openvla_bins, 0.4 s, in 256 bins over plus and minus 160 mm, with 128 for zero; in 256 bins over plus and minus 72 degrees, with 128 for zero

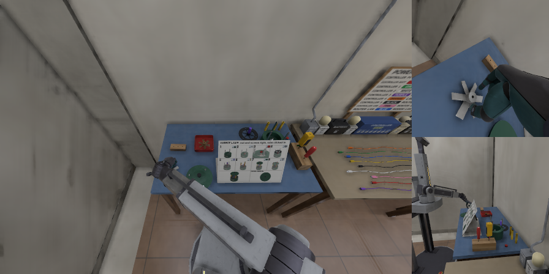R -235 210 930, 14 62 77, -12 -77 63, 20, tips 15 21 122, 15 74 123, 6 36 87, -9 32 78, -18 33 70. Base. Camera 893, 0 -64 -77

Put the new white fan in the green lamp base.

128 138 139 127 128 127 53 128 128 128 128 128 128 128 128 128 128 128 128 128 128 128 128 128 128
